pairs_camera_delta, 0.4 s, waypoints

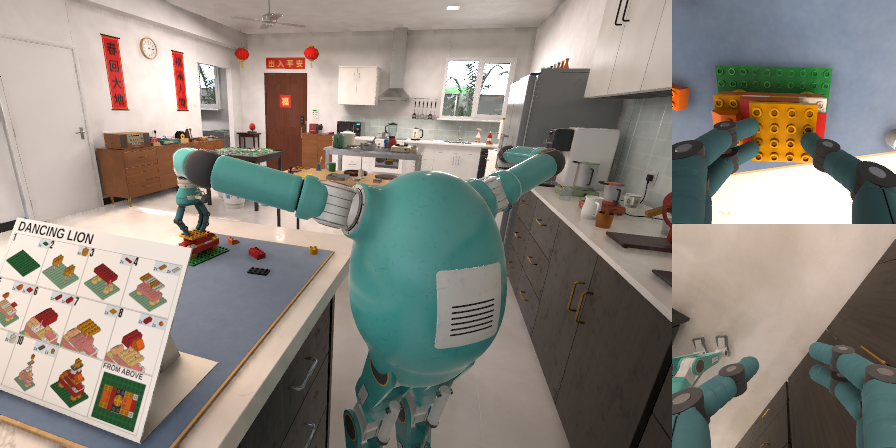R 706 -66 1520, -3 95 30, 95 -7 32, 45, tips 0 -32 146, 12 30 146, -12 31 147. L -478 17 1169, -4 94 33, -50 27 -82, 37, tips 0 24 145, 12 -30 147, -12 -30 146. Base. Camera 502, 4 -95 -31

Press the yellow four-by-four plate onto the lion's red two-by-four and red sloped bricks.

R: position x=-2 y=-1 z=+1 rotation rx=+0.0 ry=+0.0 rz=-0.1 grip=-1 thumb thumb_x=+0 thumb_y=+0 thumb_z=+0 index index_x=+0 index_y=+0 index_z=+0 middle middle_x=+0 middle_y=+0 middle_z=+0 | L: position x=-1 y=+17 z=+5 rotation rx=-1.1 ry=+0.0 rz=-0.1 grip=-15 thumb thumb_x=+0 thumb_y=-31 thumb_z=-15 index index_x=+0 index_y=+25 index_z=-8 middle middle_x=+0 middle_y=+25 middle_z=-8 | base forward=+0 left=+0 turn_left=+0.0
